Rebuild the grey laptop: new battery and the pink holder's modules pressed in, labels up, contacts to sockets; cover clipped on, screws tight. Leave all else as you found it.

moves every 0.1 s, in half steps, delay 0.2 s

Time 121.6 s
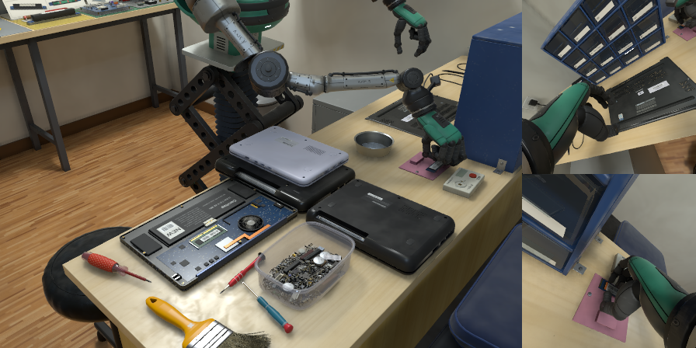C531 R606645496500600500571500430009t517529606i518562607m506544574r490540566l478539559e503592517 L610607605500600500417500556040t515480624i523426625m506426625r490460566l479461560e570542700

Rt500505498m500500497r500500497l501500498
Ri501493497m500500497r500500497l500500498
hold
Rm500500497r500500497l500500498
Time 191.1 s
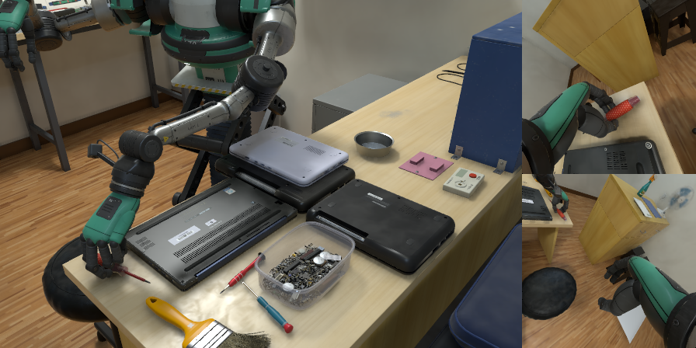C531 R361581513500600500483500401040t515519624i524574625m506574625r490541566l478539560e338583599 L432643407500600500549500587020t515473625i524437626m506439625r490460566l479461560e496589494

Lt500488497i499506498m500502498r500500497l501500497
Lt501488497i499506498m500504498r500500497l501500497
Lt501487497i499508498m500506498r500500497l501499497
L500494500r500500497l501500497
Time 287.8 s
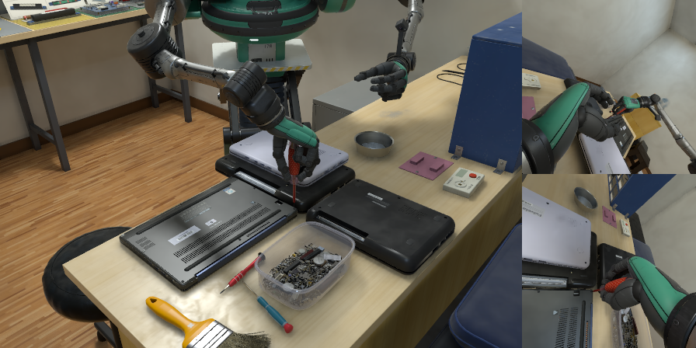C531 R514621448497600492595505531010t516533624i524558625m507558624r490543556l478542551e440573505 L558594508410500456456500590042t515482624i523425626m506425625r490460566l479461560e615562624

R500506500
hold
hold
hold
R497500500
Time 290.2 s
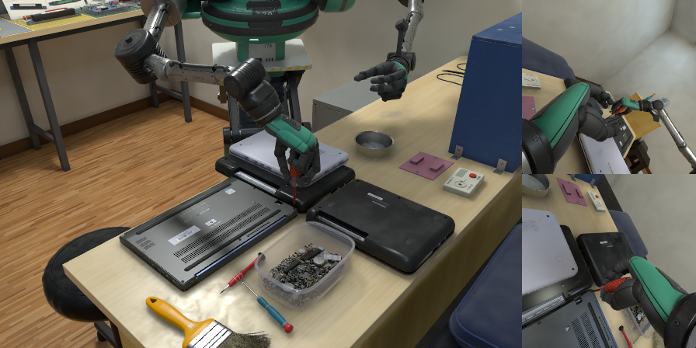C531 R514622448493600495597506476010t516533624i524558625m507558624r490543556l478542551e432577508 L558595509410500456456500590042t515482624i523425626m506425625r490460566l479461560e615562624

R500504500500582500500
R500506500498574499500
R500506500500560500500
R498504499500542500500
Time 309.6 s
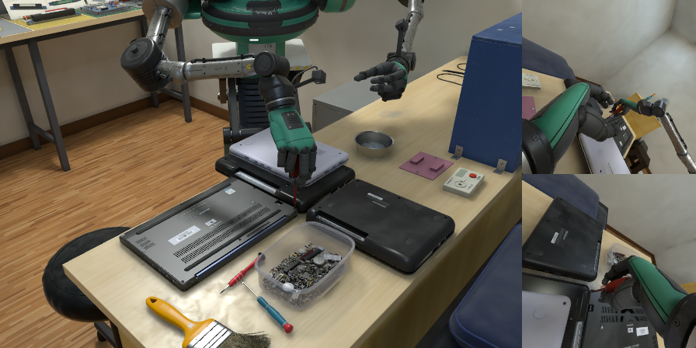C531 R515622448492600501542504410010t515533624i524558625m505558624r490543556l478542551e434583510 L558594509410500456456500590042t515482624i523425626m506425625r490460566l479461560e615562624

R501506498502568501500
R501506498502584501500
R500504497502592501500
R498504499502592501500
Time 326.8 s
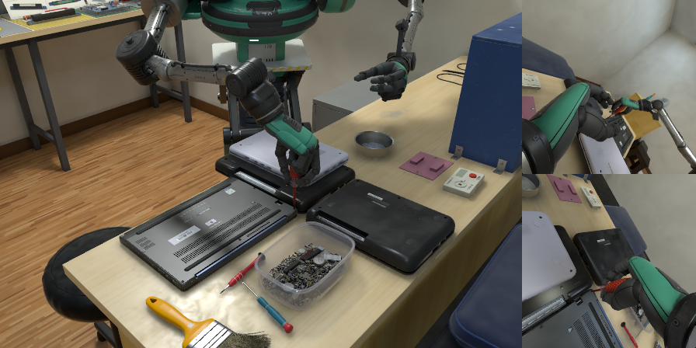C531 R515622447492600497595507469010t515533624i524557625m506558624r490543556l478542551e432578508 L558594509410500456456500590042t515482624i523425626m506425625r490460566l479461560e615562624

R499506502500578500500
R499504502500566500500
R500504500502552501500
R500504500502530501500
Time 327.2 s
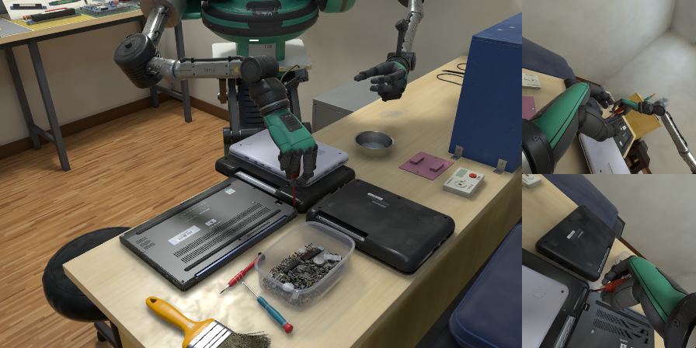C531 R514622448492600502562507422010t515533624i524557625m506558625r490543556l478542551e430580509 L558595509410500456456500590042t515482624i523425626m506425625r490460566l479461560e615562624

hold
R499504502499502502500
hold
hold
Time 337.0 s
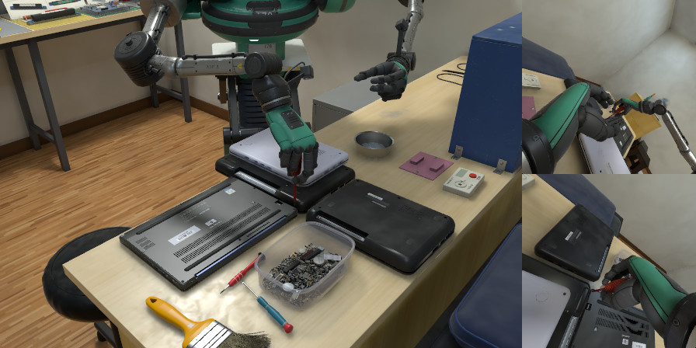C531 R515622448491600503570508429010t516533624i523558625m506558624r490543556l478542551e430578509 L558594509410500456456500590042t515482624i523425626m506425625r490460566l479461560e615562624

R500500500501388496500
R502500501501394496500e573466479
R502498501501430496500
R500496500500472497500
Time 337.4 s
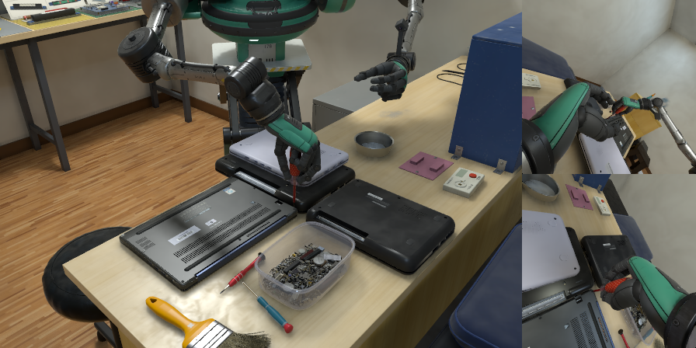C531 R514622448493600496600507500010t516533624i523558625m506558625r490543556l478542551e436575506 L558594508410500456456500590042t515482624i523425626m506425625r490460566l479461560e615562624

hold
hold
R497500497
R495500496
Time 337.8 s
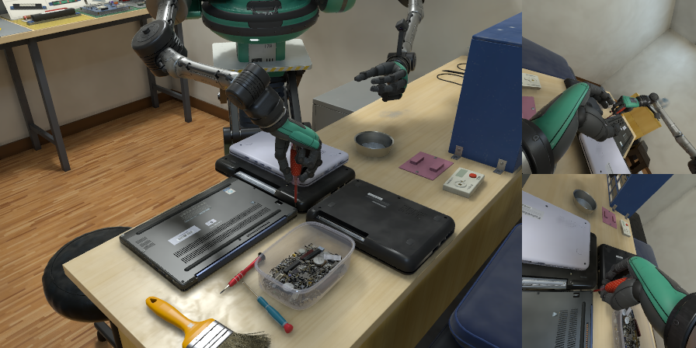C531 R515622448496600495595505531010t516533624i523558625m506558625r490543556l478542551e443572504 L558595508410500456456500590042t515482624i523425626m506425625r490460566l479461560e615562624

R497502497
R498504499
R500504500
hold
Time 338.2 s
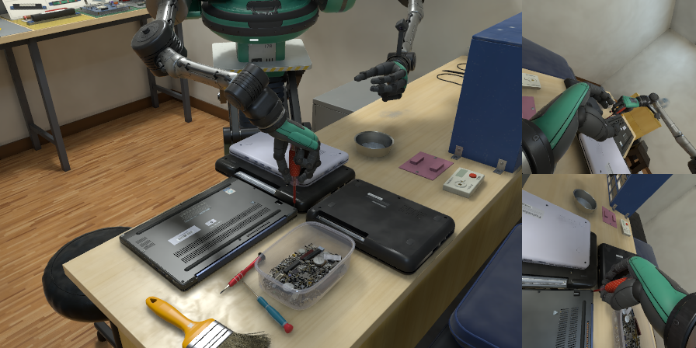C531 R514622448496600495595505531010t516533624i523558625m506558625r490543556l478542551e443571504 L558595508410500456456500590042t515482624i523425626m506425625r490460566l479461560e615562624

Rt499515495i499494498
hold
R500500500500502500500
R500502500500514500500
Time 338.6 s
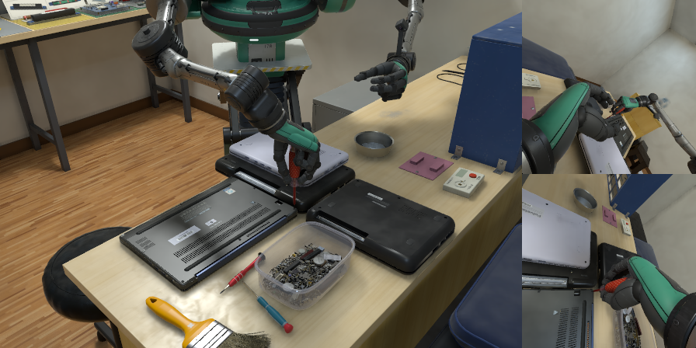C531 R514622448496600495595505531010t516533624i523558625m506558625r490543556l478542551e443572504 L558595508410500456456500590042t515482624i523425626m506425625r490460566l479461560e615562624

R500502500502528501500
R500504500502540501500
R500506500500552500500
R500506500499566502500
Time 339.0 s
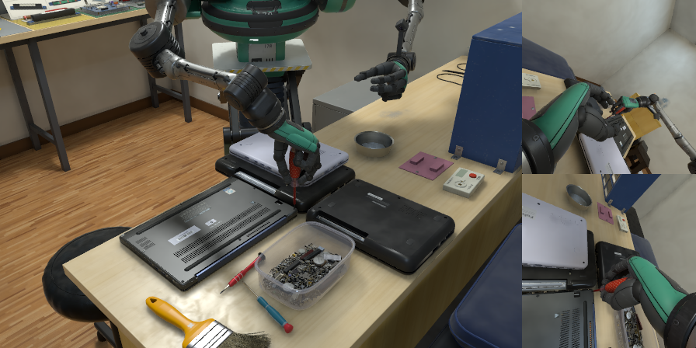C531 R514623448495600496598506521010t515533624i524558625m506558625r490543556l478542551e441573505 L558594509410500456456500590042t515482624i523425626m506425625r490460566l479461560e615562624

R500504500500576500500
R500504500500584500500
R499504502500586500500
R499504502500584500500
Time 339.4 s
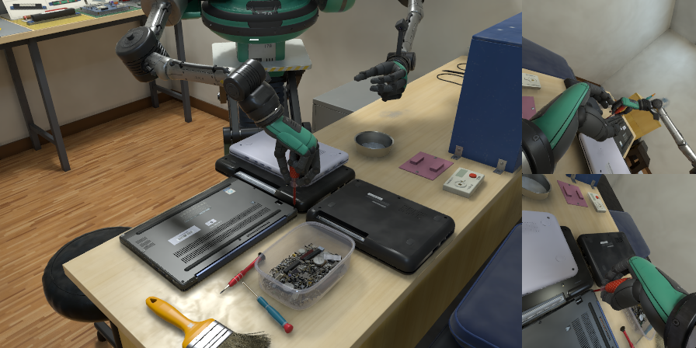C531 R514623447493600498597506476010t515533624i524557625m506558625r490543556l478542551e432576507 L558594509410500456456500590042t515482624i523425626m506425625r490460566l479461560e615562624

R499504502502578501500
R499506502502566501500
R500506500500552500500
R500504500499530502500
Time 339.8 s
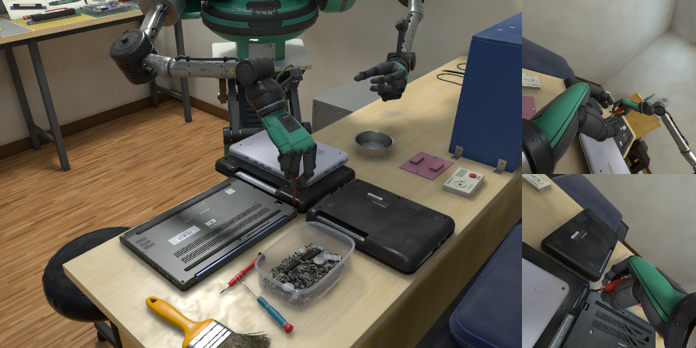C531 R514622448493600503567506426010t515533624i524557625m506558625r490543556l478542551e429578509 L558594509410500456456500590042t515482624i523425626m506425625r490460566l479461560e615562624

hold
hold
R499504502502500501500
hold
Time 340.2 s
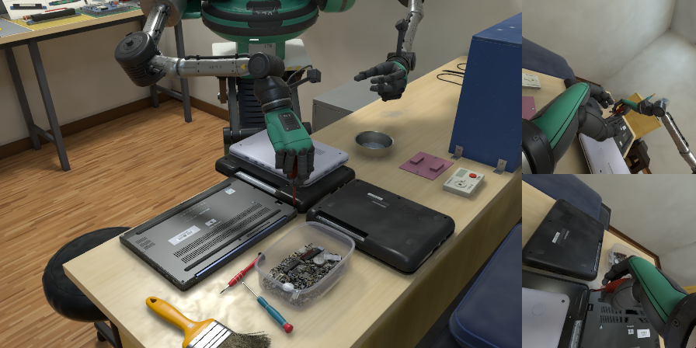C531 R514622448494600503547506412010t515533624i524557625m506558625r490543556l478542551e431579509 L558594509410500456456500590042t515482624i523425626m506425625r490460566l479461560e615562624

hold
R500504500500508500500
R500504500500524500500
R500506500502544501500
R500506500502562501500
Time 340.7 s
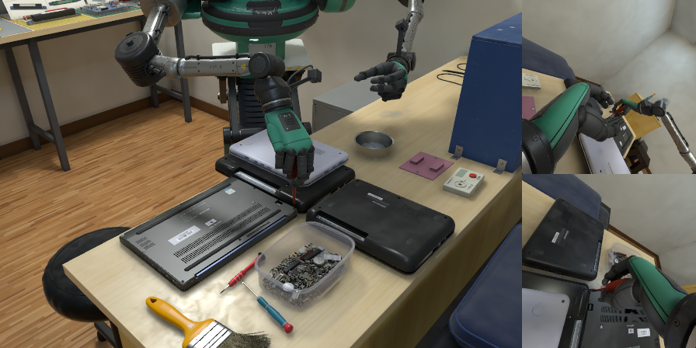C531 R514622448494600504545506411010t515533624i524557625m506558625r490543556l478542551e431579509 L558594509410500456456500590042t515482624i523425626m506425625r490460566l479461560e615562624

R500504500502578501500
R500504500502594501500
R500506500502602501500
R499504502500602503500
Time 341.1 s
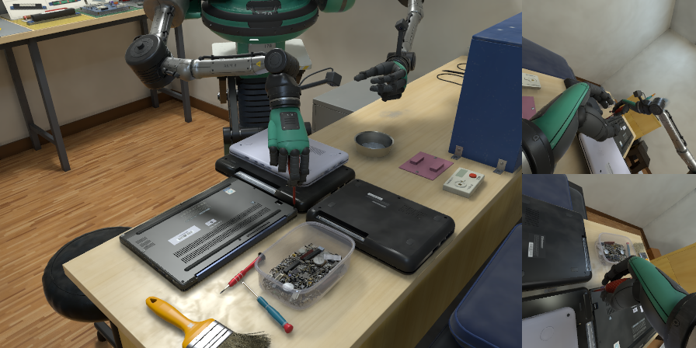C531 R514622448496600507505507400010t515533624i524557625m506558625r490543556l478542551e439581509 L558594509410500456456500590042t515482624i523425626m506425625r490460566l479461560e615562624

R499504502500592503500
R500504503500576503500
R500504503502554501500
R499504502502528501500
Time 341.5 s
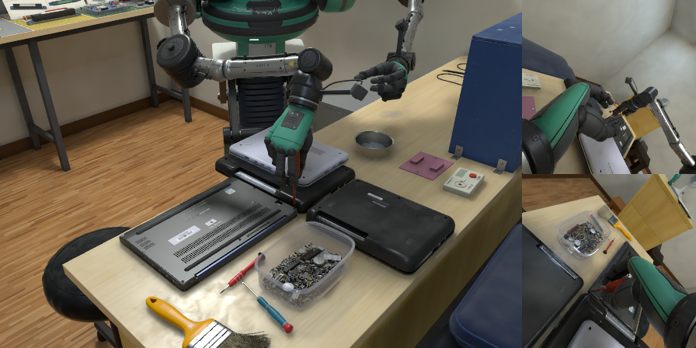C531 R514622448501600508439507421010t515533624i524557625m506558625r490543556l478542551e456580509 L558594509410500456456500590042t515482624i523425626m506425625r490460566l479461560e615562624

Rt501515495m500492497
hold
hold
R500496500e497494495
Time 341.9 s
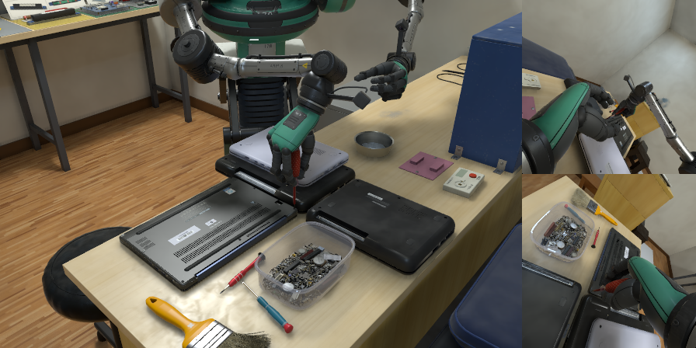C531 R514622448503600507421507439010t515533624i524557625m506558625r490543556l478542551e464578510 L558594509410500456456500590042t515482624i523425626m506425625r490460566l479461560e615562624

R500490500500492500500e486488489
R500490500500456500500e450494485
R500494500502416501500e418504487
R499498502502394501500
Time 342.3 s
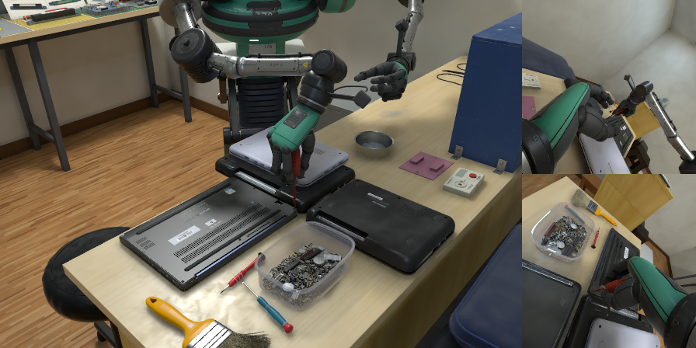C531 R514622448502600507422506437010t515533624i524557625m506558625r490543556l478542551e463577509 L558595508410500456456500590042t515482624i523425626m506425625r490460566l479461560e615562624

R499498502502390501500
R500498500502390501500
R500500500502390501500
R500500500500388500500
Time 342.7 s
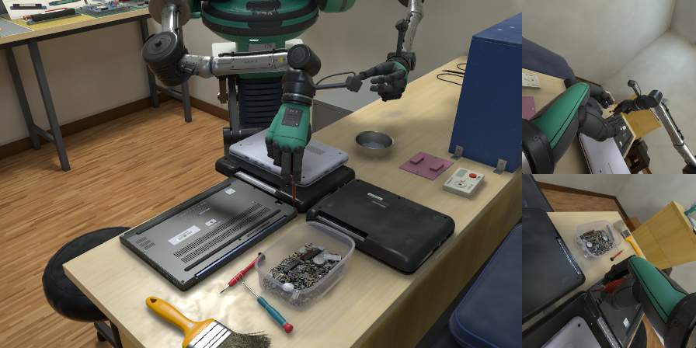C531 R514621448496600508480507402010t515533624i524557625m506558625r490543556l478542551e445579507 L558594509410500456456500590042t515482624i523425626m506425625r490460566l479461560e615562624

R500498500501388498500
R500498500501390498500
R498496499498392499500
R500498500498390499500
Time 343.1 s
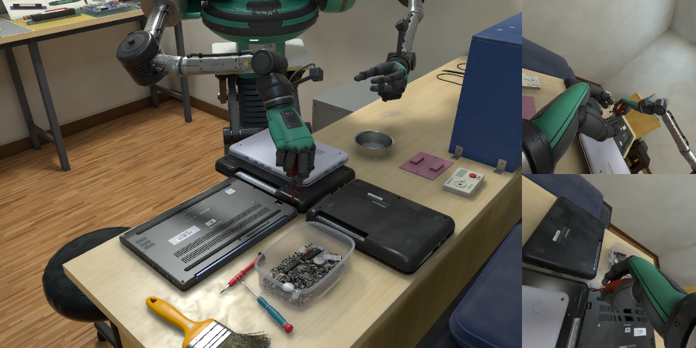C531 R514621448490599503556509418010t515533624i524557625m506558625r490543556l478542551e431578508 L558594509410500456456500590042t515482624i523425626m506425625r490460566l479461560e615562624

R498498499500390500500t502515495i499495499m500491496
R500498497501390498500
R500498500500396497500
R502498501500434497500
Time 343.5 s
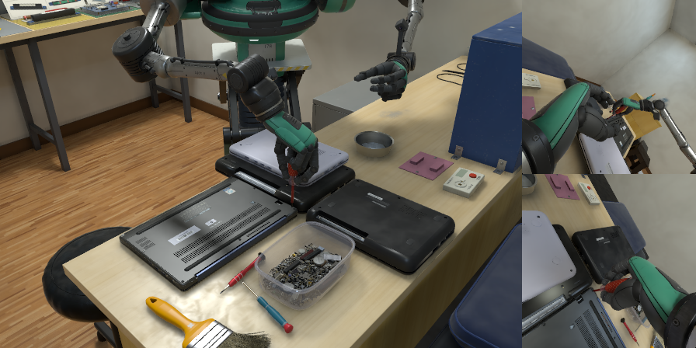C531 R514621448489599495598509482010t515533624i524558625m506558625r490543556l478542551e432575507 L558594508410500456456500590042t515482624i523425626m506425625r490460566l479461560e615562624

hold
R499498502500496500500
hold
hold
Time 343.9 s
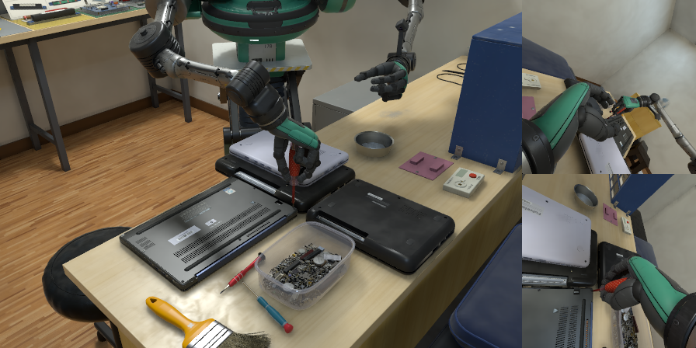C531 R514622448494599491595508531010t516533624i524558625m506558625r490543556l478542551e442572505 L558595508410500456456500590042t515482624i523425626m506425625r490460566l479461560e615562624

R503502500
R506504499
R504506501
R502504501
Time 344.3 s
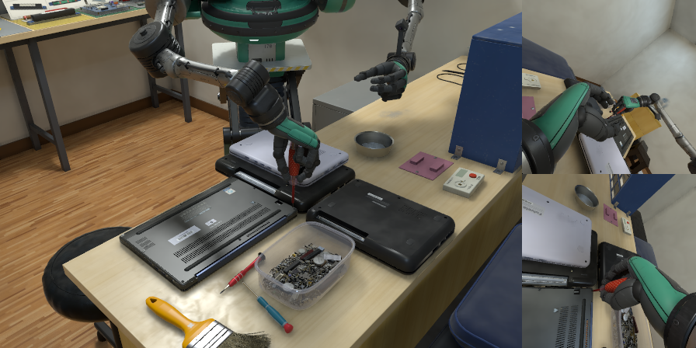C531 R514621448495599491595508531010t516533624i524558625m506558625r490543556l478542551e442572505 L558594508410500456456500590042t515482624i523425626m506425625r490460566l479461560e615562624

R502502501
hold
hold
hold
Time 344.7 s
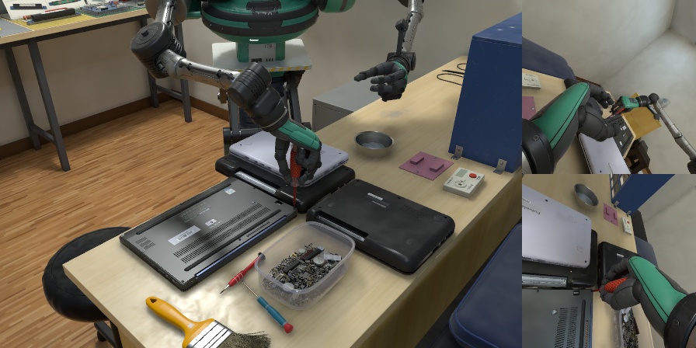C531 R515622448495599491595508531010t516533624i524558625m506558625r490543556l478542551e442573505 L558594508410500456456500590042t515482624i523425626m506425625r490460566l479461560e615562624

Rt499515495
hold
hold
R499498502
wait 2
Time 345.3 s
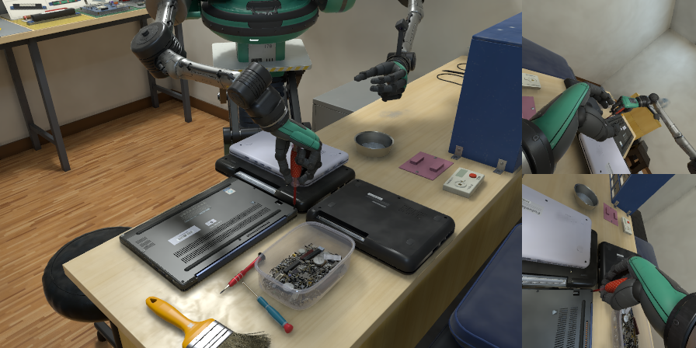C531 R515622448494599491595508531010t516533624i524558625m506558625r490543556l478542551e442573505 L558595508410500456456500590042t515482624i523425626m506425625r490460566l479461560e615562624

R502498501
R502500501
hold
R500502500
